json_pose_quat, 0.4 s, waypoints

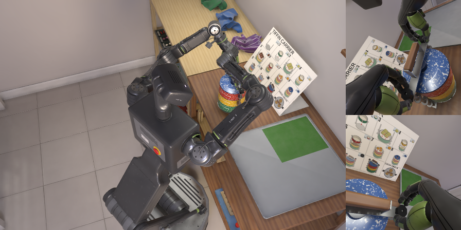R 497 -48 1041, -1 0 -100, 69 -73 -1, 26, tips 17 28 124, 24 67 125, 6 70 125, -10 41 56, -22 42 51. L 573 112 1042, 0 0 -100, -31 95 0, 20, tips 15 -30 124, 24 -66 125, 6 -63 125, -10 -43 56, -22 -42 51. Base. Camera -470 -662 2286, 38 47 -80, 74 -67 -4
{"right": {"position": [0.497, -0.048, 1.041], "rotation": [0.002, -0.929, -0.369, 0.004], "gripper": 0.026, "thumb": [0.017, 0.028, 0.124], "index": [0.024, 0.067, 0.125], "middle": [0.006, 0.070, 0.125], "ring": [-0.010, 0.041, 0.056], "little": [-0.022, 0.042, 0.051]}, "left": {"position": [0.573, 0.112, 1.042], "rotation": [0.001, -0.155, 0.988, 0.000], "gripper": 0.020, "thumb": [0.015, -0.030, 0.124], "index": [0.024, -0.066, 0.125], "middle": [0.006, -0.063, 0.125], "ring": [-0.010, -0.043, 0.056], "little": [-0.022, -0.042, 0.051]}, "base": [0.000, 0.000, 0.000]}

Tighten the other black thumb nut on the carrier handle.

{"right": {"position": [0.497, -0.049, 1.040], "rotation": [0.004, -0.736, -0.677, 0.006], "index": [0.024, 0.066, 0.125], "middle": [0.006, 0.069, 0.125]}, "left": {"rotation": [0.001, -0.155, 0.988, 0.001], "gripper": 0.005, "thumb": [0.016, -0.033, 0.123], "index": [0.023, -0.063, 0.124], "middle": [0.006, -0.060, 0.124], "ring": [-0.010, -0.042, 0.059], "little": [-0.022, -0.041, 0.054]}}
